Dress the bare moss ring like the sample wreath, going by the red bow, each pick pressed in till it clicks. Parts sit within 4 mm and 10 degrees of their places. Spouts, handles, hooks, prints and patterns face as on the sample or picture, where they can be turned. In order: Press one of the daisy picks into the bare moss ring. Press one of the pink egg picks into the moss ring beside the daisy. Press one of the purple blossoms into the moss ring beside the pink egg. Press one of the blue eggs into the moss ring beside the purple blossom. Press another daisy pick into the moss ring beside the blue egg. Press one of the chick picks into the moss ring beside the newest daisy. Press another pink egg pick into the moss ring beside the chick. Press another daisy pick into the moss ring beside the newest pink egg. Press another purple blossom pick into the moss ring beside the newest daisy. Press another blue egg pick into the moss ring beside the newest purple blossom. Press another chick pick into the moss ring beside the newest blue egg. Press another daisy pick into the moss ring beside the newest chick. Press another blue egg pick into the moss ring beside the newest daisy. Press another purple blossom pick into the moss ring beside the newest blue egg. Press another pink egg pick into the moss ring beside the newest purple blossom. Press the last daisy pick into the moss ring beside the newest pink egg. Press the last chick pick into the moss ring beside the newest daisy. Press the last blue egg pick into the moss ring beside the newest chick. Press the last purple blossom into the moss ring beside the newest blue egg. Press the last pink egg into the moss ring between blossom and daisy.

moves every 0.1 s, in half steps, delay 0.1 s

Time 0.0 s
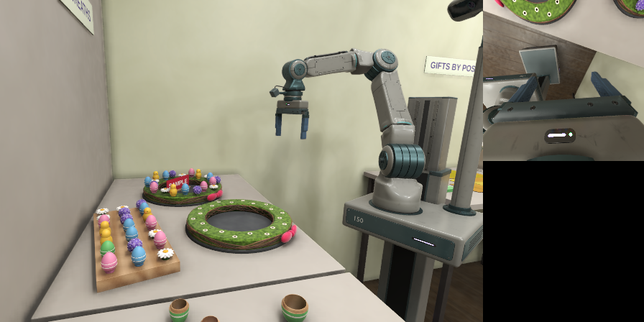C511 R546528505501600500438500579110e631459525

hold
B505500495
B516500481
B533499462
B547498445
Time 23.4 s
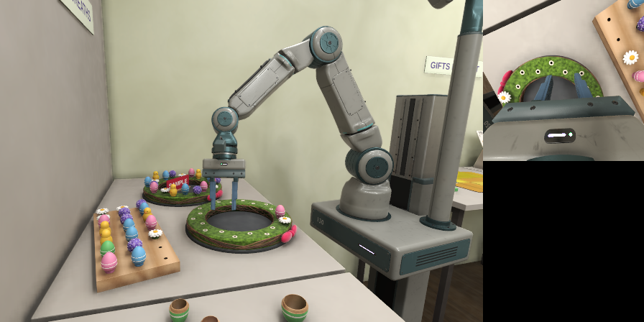C511 R487568422500595469400501501043e554459461

R399500444500520502500
R401500446498520502500
R401500446498522500500
R401500446500522500500
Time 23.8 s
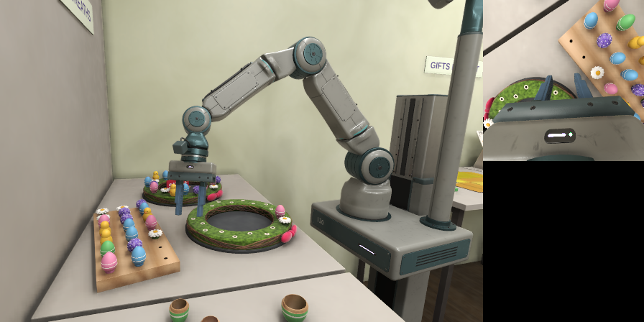C511 R467568411495595470401500516043e541468454

R406504447500522502500
R414510453500520502500
R433516463500516502500
R454520476500510502500
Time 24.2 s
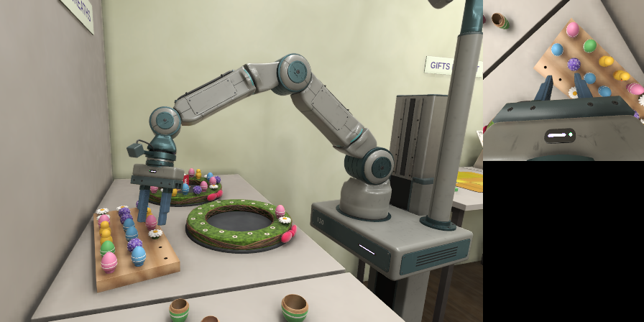C511 R445569399491595471405500532043e528484443

R475516486498506502500
R490508495
hold
R500500500500500500500
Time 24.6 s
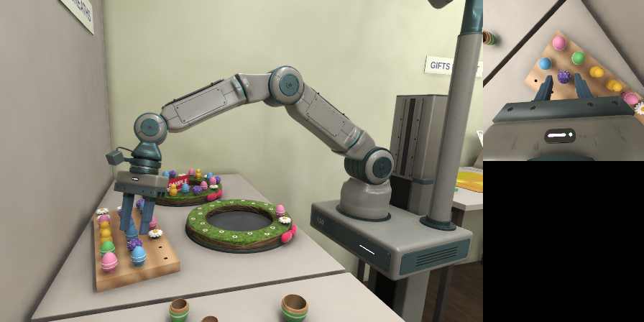C511 R441572396489595471407500536043e526488442

hold
R500500502
hold
R500504500
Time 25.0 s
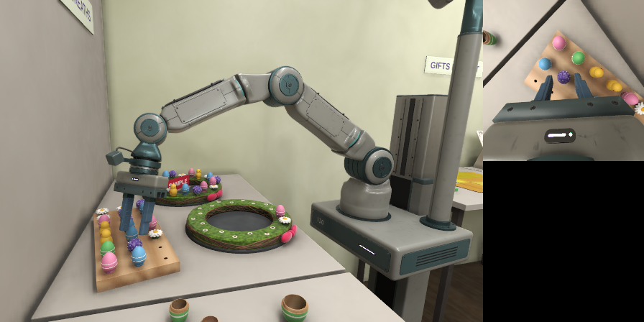C511 R441572397489595471407500536043e525488442

R500528500
R502552500
R502554502
R500538502
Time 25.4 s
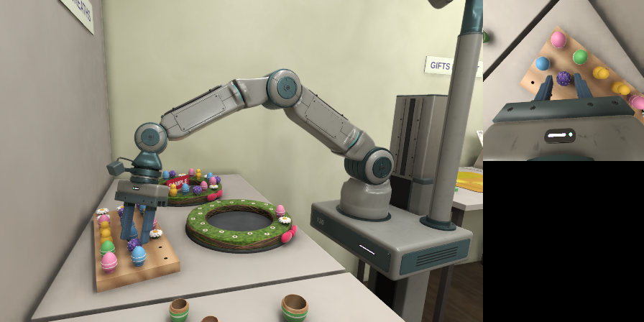C511 R441579397489595471407500536043e524490441

R500520502
hold
hold
R500498500500500500474
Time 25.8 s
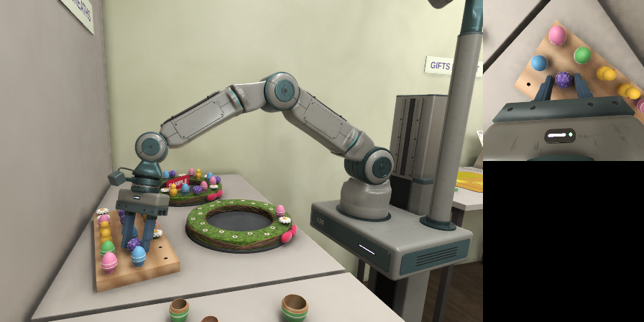C511 R441583397489595471407500536043e523492441

hold
hold
R500500500
R500496500
R500478500
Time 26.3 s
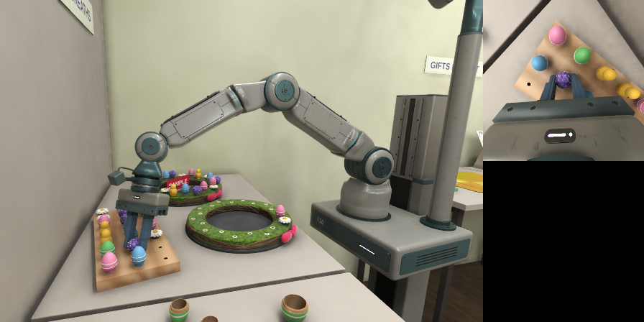C511 R441582397489595471407500536028e523492441

R502454502
R511428507500496500500
R523416516500490500500
R547424530500484500500
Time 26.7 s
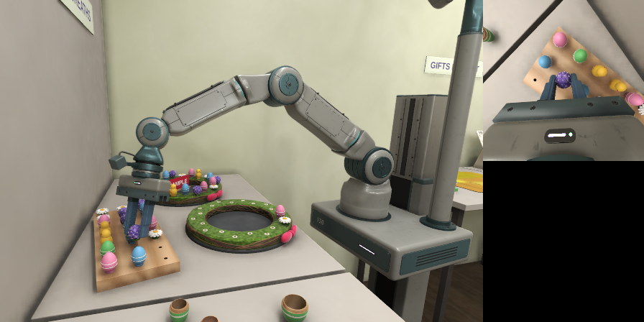C511 R442572398489595471406500534028e525488442

R572444544500480500500
R589470555500478498500
R595488561500478498500
R597500563500478498500
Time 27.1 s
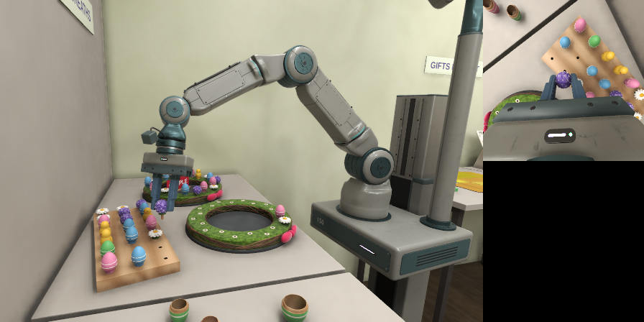C511 R457562407493595470402500521028e536474450

R599500564500476500500e565446537
R599500564502476500500
R599500564502478498500
R599500564500478498500
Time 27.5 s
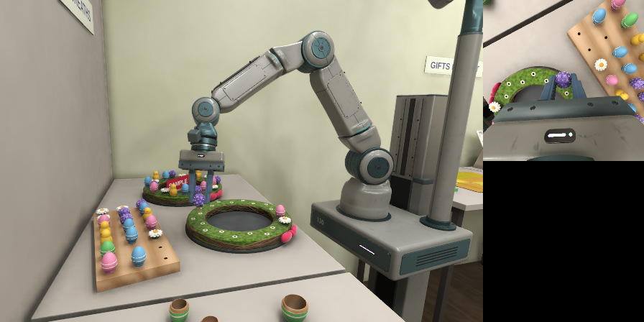C511 R477562420498595469400499505028e549462459

R599500564500476498500
R599500562500476498500
R597500563500478498500
R597500565500478500500
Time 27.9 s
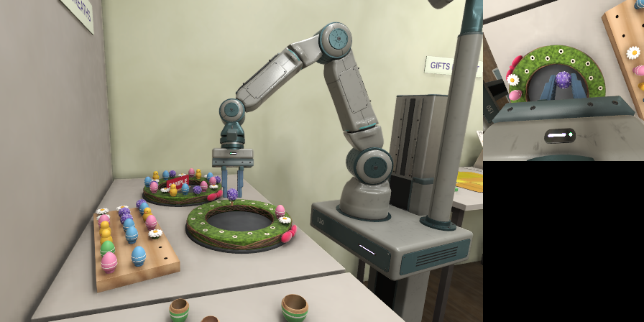C511 R498562432503595469401500489028e563455464

R599500564502476500500
R599500564502476498500
R597502563500478498500
R589506561500478498500
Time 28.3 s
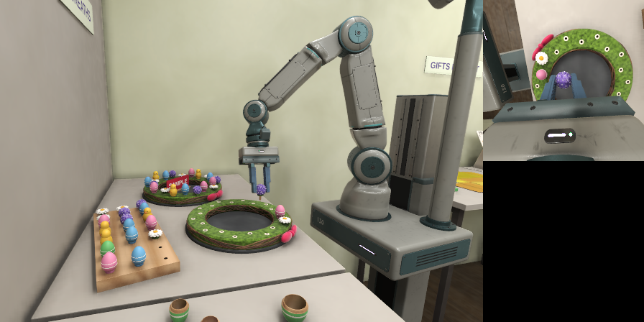C511 R521562447509595470404500471028e582449466

R580516554502480500500
R561534541502484500500
R542548527500488498500
R521550514500494498500
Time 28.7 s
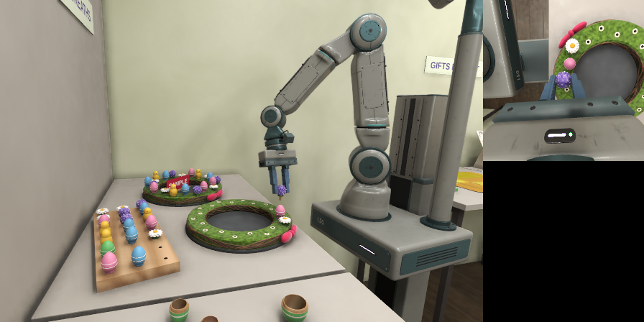C511 R534568455513595471408500460028e586448466

R507540508
R502520502
R500506500
hold
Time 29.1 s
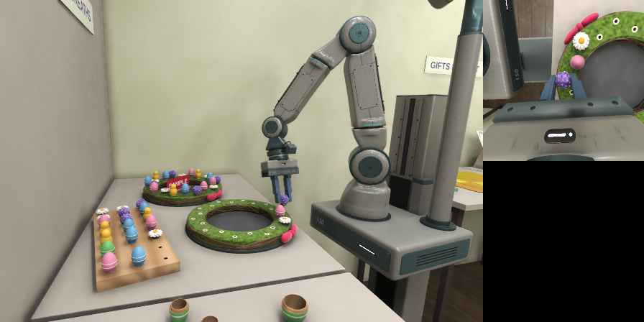C511 R535574456513595471409500459028e582449468

hold
R498508500
R498516500
R500522500
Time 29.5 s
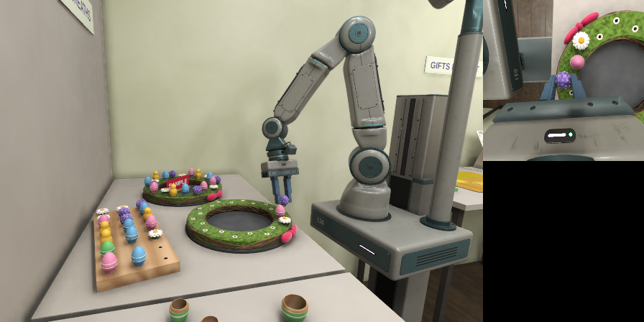C511 R535575456513595471409500459028e581449468

R500522500
hold
R500506500
hold
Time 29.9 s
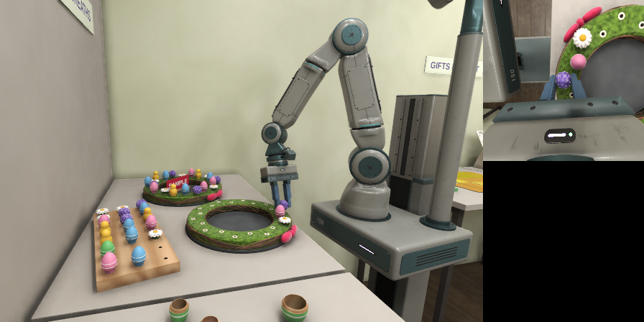C511 R535578456513595471409500459028e577450469

hold
R500510500
R500520500
R500526500
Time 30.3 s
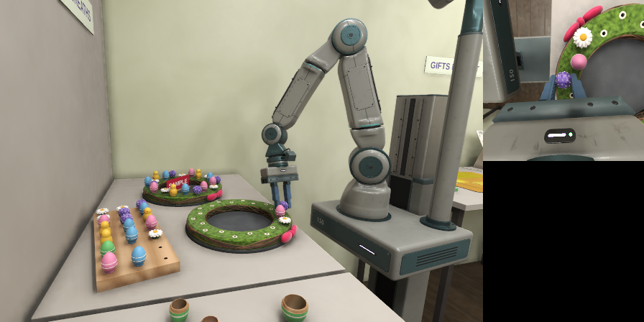C511 R535580456513595471409500459028e576450469

R500524500
R500526500
hold
hold
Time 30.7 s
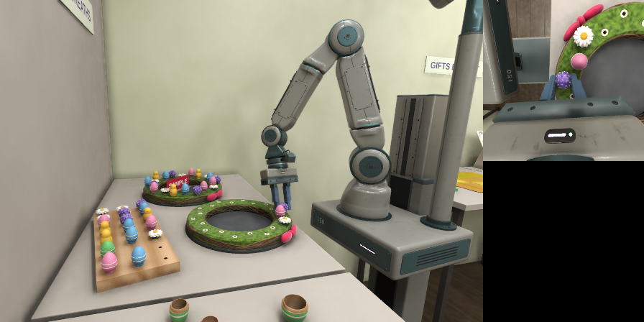C511 R535580456513595470409500460028e574451470

R500510500
R500498500
R500494500
hold
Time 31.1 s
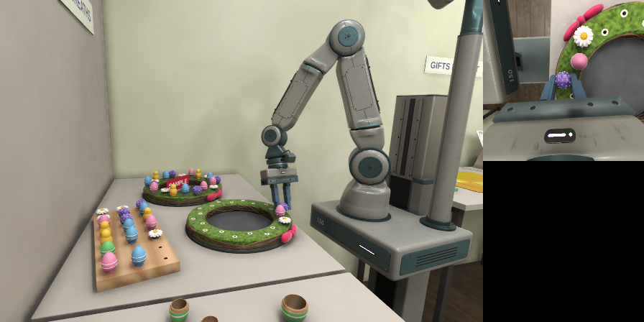C511 R535580456513595471409500460028e575451470

hold
hold
R500494500500500500512
hold
hold
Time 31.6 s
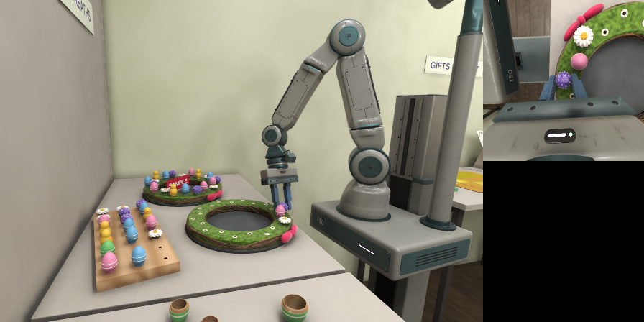C511 R535580456512595471409500460040e576450470

hold
R500490500
R502466500
R500448500500502500500
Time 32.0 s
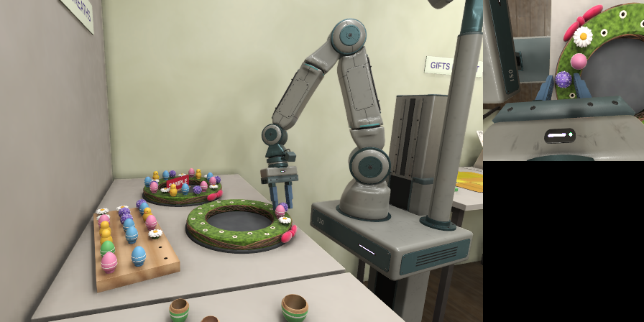C511 R535578456513595471409500460040e579450469

R496442500500506500500
R484456499500512498500
R472478498500522498500
R458496497500532500500
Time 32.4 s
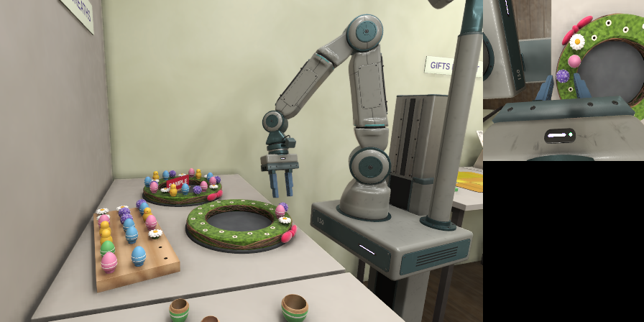C511 R533568456511595470406500465040e586448466

R446502498500538500500
R440502497500540500500
R436500497500540500500
R438500497500542502500
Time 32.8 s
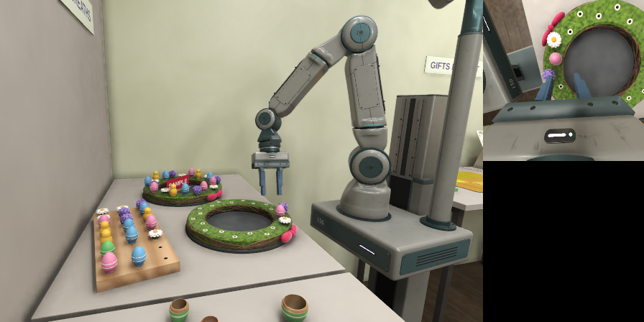C511 R524568456504595469401501488040e582449467

R440500497500542502500
R440500497500542500500
R438500497500542500500
R438500497500542500500
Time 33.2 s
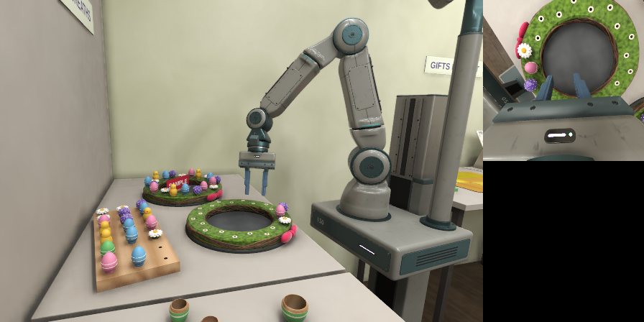C511 R511568455495595469402500517040e576450468

R438500497500540502500
R438500497500540502500
R438500497500542500500
R438500497500542500500
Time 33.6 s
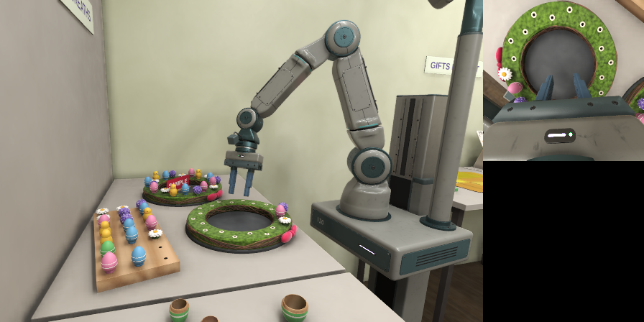C511 R498568455486595472411500545040e570452468

R437500495500540500500
R440500497500540502500
R440498497500542502500
R438500497500542500500
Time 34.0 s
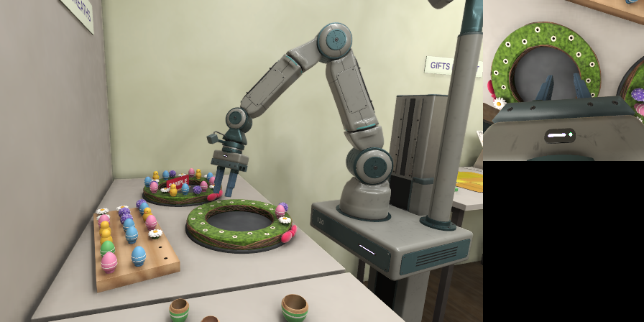C511 R485568454479595478428500569040e564454466

R438500497500542500500
R438500497500542500500
R440498497500542502500
R440500497500542502500
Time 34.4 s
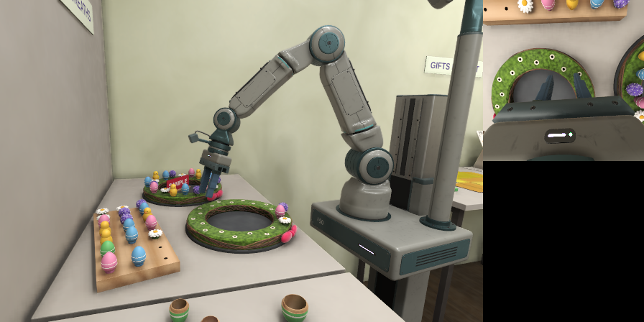C511 R471568454473595486455500589040e556458460

R438502497500542500500
R437500495500540500500
R437500495500540500500
R440500497500542500500
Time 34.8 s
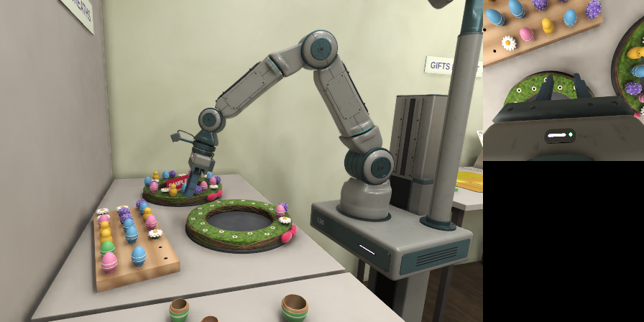C511 R460568453470595494479500598040e550462454

R438500497500542500500
R438500497500542502500
R440500497500542502500
R440500497500540500500
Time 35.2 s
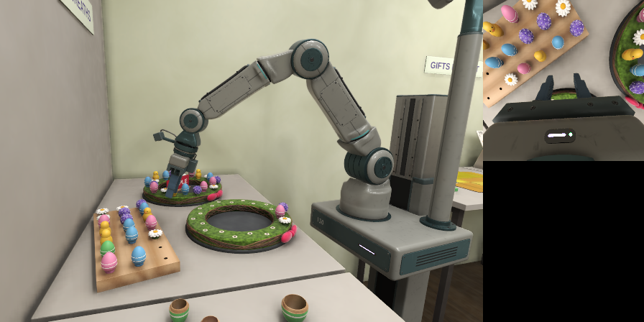C511 R447568453469595503508500600040e542470445

R438500497500540500500
R440504499500540500500
R448512496500538500500
R458518497500530500500
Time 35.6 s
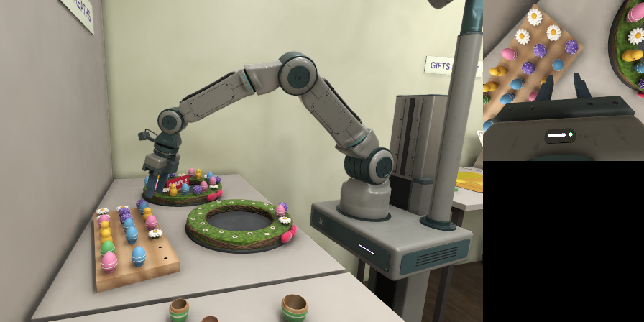C511 R434568452472595512537500593040e533480438

R472520498500520502500
R484516501500512502500
hold
hold
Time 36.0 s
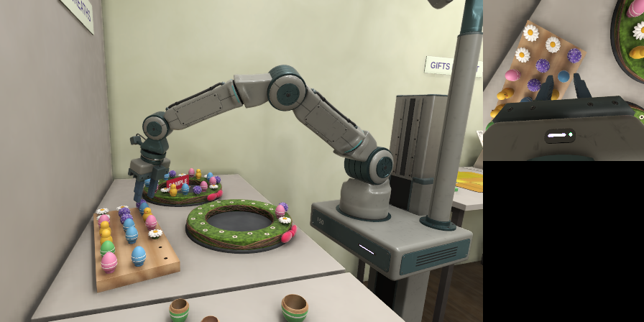C511 R428572452474595516551500586040e527489435

hold
hold
R500526500
R502548502
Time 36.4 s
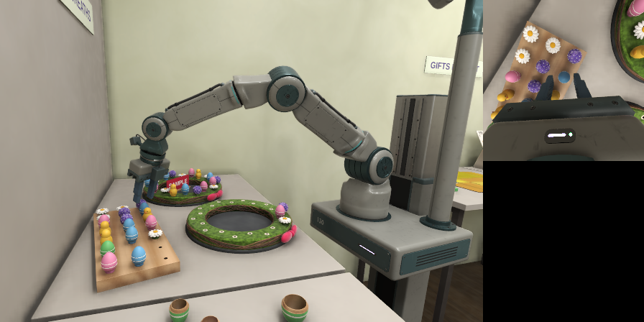C511 R428572452474595516552500586040e527489435

R502552502
R500534500
R500518500
hold
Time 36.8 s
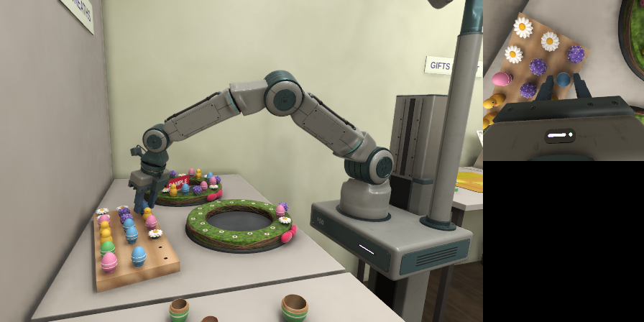C511 R428581452474595516552500586040e525493434

R500500502
R500500502500500500475
R500500500
hold
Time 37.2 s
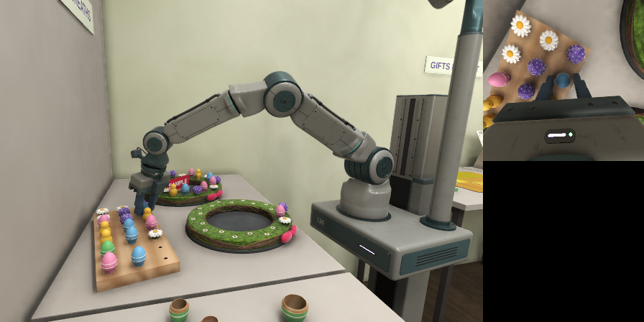C511 R428582452474595516552500586028e525493434

hold
R500496500
R500478500
R502454502
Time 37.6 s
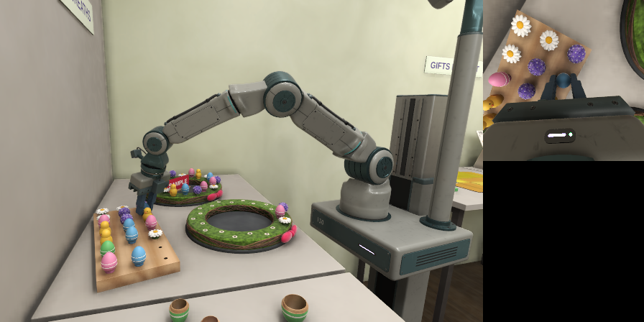C511 R428581452474595516552500586027e525493434

R512428503500506500500
R528416504500512500500
R557424506500518500500
R583446511500524500500
